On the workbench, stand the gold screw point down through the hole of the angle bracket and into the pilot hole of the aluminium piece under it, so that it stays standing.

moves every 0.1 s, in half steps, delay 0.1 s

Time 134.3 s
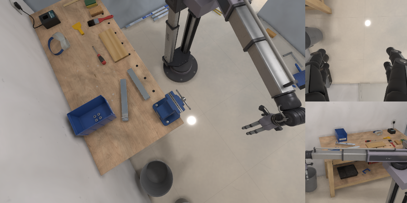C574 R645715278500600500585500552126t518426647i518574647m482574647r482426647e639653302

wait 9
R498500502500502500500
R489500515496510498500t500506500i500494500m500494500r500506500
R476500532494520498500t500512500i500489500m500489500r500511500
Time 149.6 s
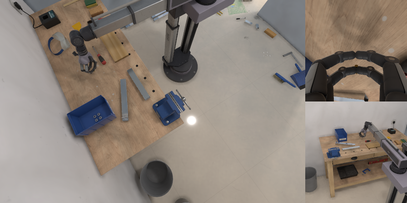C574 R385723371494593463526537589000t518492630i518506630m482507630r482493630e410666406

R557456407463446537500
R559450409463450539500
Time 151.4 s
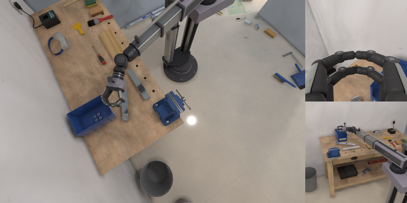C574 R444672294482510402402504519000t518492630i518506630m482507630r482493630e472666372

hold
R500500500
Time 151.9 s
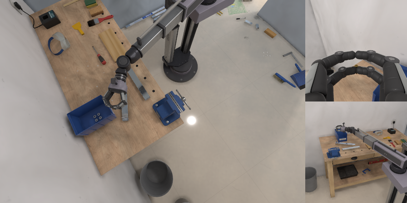C574 R446670291481507402402500519000t518492630i518506630m482507630r482493630e474666370

R500520500e498520500
R500532500e500532500
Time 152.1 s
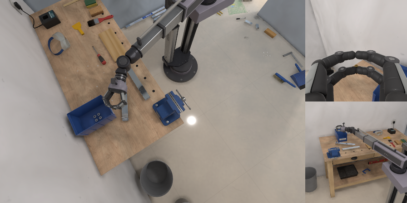C574 R446671291481507402402500519000t518492630i518506630m482507630r482493630e474667370

R500542500e500538500
R500554500e498544500
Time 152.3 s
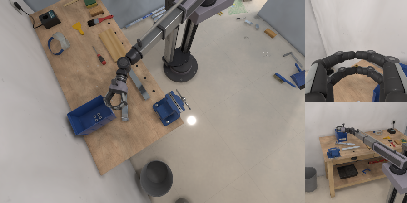C574 R446674291481507402402500519000t518492630i518506630m482507630r482493630e474670370

R500560500e500546500
R500558500e500546500
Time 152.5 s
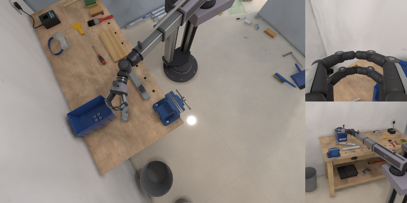C574 R446679291481508402402500519000t518492630i518506630m482507630r482493630e474675370

R500552500e500544500
R500552500e500544500
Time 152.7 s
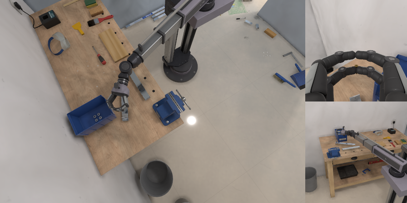C574 R446685291481509402402500519000t518492630i518506630m482507630r482493630e474680370

R500548500e500544500
R500550500e500544500
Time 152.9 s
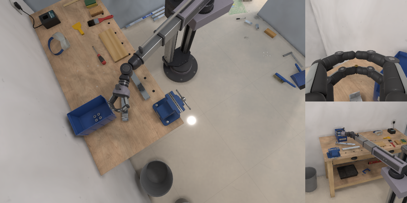C574 R446690291481509402402500519000t518492630i518506630m482507630r482493630e474685370

R500550500e500546500
R500550500e500544500
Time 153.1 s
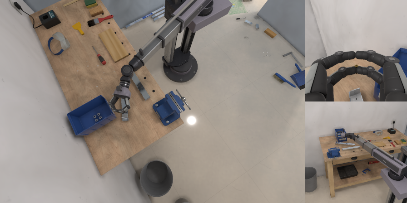C574 R446695291481509402402500519000t518492630i518506630m482507630r482493630e474690370

R500550500e500544500
R500550500e500544500
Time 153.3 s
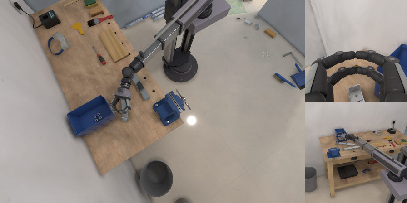C574 R446700291481509402402500519000t518492630i518506630m482507630r482493630e474695370

R500542500e500544500
R500532500e500538500
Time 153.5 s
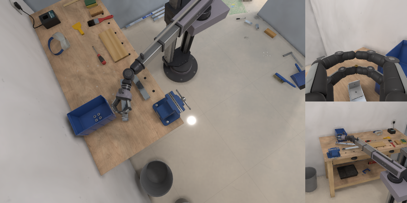C574 R446705291481509402402500519000t518492630i518506630m482507630r482493630e474700370

hold
hold
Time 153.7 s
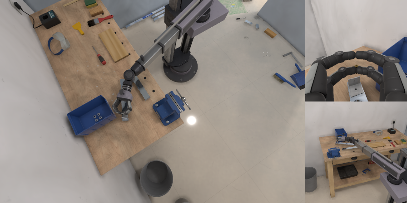C574 R446709291481507402402500519000t518492630i518506630m482507630r482493630e474704370

hold
hold
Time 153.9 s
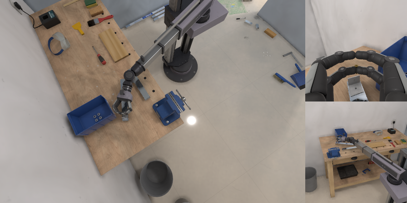C574 R446709291481507402402500519000t518492630i518506630m482507630r482493630e474705370

R500502500
hold
R502500502
R506500504
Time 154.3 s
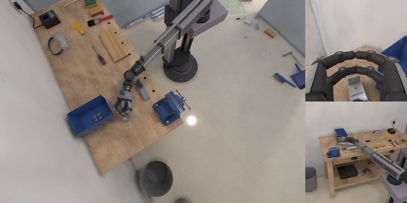C574 R446709291481507402402500519000t518492630i518506630m482507630r482493630e474705370

R506500504
hold
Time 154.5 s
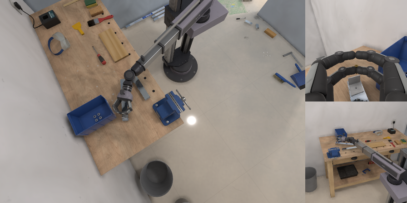C574 R447709292481507402402500519000t518492630i518506630m482507630r482493630e474705371

hold
hold
R500508500e498508500
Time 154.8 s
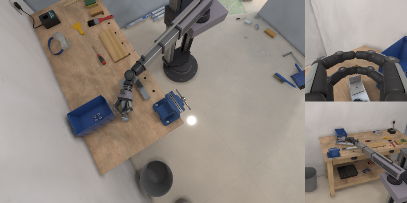C574 R447709292481507402402500519000t518492630i518506630m482507630r482493630e475705371

R500522502e498522502
R500538500e498536500
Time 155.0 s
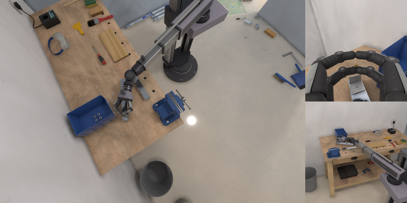C574 R447710292481507402402500519000t518492630i518506630m482507630r482493630e475705371

R500548500e498544500
R500544500e498544500
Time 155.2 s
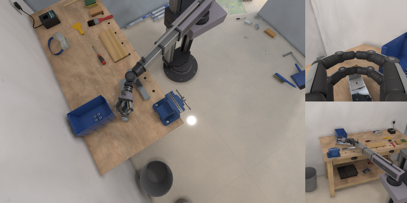C574 R447715292482507402402500519000t518492630i518506630m482507630r482493630e475709371

R500532500e498532500
hold
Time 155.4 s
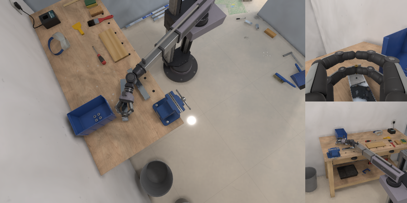C574 R447719292482507402402500519000t518492630i518506630m482507630r482493630e475714371

hold
hold
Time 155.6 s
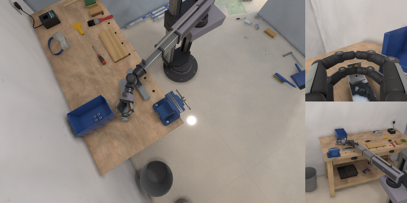C574 R447720292481507402402500519000t518492630i518506630m482507630r482493630e475716371

hold
hold
R500506500
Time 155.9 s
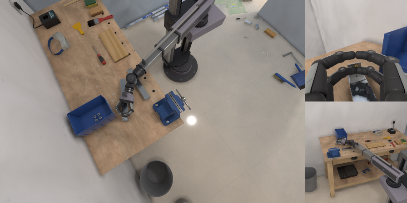C574 R447720292481507402402500519000t518492630i518506630m482507630r482493630e475716371

R500516500e498514500
R500522500e498522500
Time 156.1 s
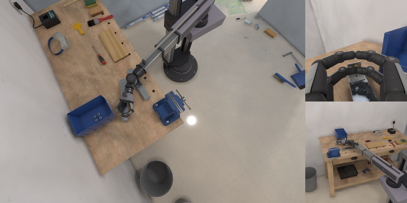C574 R447721292481507402402500519000t518492630i518506630m482507630r482493630e475716371

R500520500e498518500
hold
